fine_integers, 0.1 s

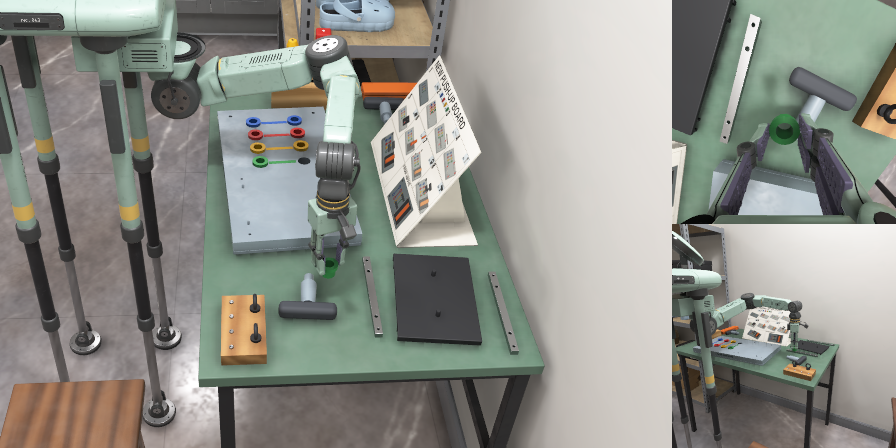R 545 -432 98, 1 -1 -100, -94 -34 -1, 36. Base. Camera 376 -1622 1197, 11 76 -64, 99 -10 6
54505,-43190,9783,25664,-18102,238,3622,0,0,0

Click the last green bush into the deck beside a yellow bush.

54175,-37460,10083,25684,-18101,59,2441,-4,2,0
